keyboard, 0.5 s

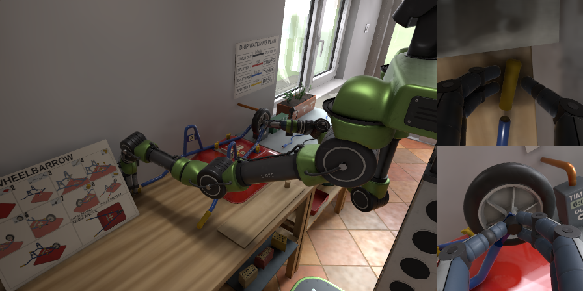R 244 552 1232, -72 20 66, 68 33 65, 10, tips 0 -12 143, 12 15 147, -12 15 147. L -352 702 902, -8 99 -12, -58 5 81, 24, tips 0 21 146, 12 -20 147, -12 -20 147. Base. Camera 730, 0 48 88, 100 -1 0

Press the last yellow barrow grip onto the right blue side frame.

R> x9 L> f6 k1 j2
